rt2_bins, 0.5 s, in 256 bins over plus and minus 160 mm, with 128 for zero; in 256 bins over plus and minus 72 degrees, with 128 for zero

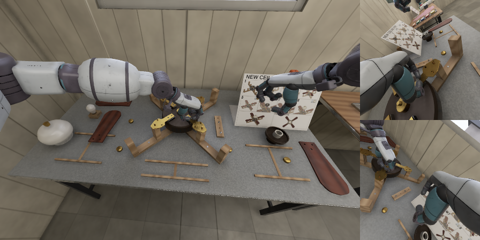R 645 -264 274, 1 0 -100, 85 52 1, 22, tips 24 28 133, 25 87 135, 9 54 92. L 668 29 119, 3 -6 -100, -40 92 -7, 0, tips 24 -43 133, 27 -70 135, 9 -54 88. Base. Camera 218 13 615, 66 11 -75, 16 -99 0

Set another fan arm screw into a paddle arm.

0 128 128 128 128 128 128 208 128 128 128 128 128 128 128 128 128 131 129 128 128 128 128 254 128 128 128 128 128 128 128 128 128 128 128 128
